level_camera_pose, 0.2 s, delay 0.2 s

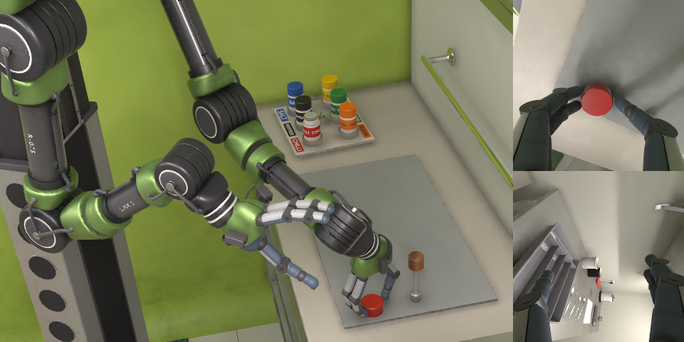R 4 841 999, 91 20 -36, 19 -98 -8, 126, tips 0 -75 146, 12 74 147, -12 74 147. L 112 1213 1264, 0 100 0, 84 0 55, 47, tips 0 32 145, 12 -32 147, -12 -32 146. Base. Camera 1246, -6 57 82, 99 10 0
R501710500591520464519402492126t500500500i500500500m500500500 L528803566500600500584500555047t500500500i500500500m500500500 B500500500

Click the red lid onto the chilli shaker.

L528804566500600500584500555025t500498500i500505500m500501500
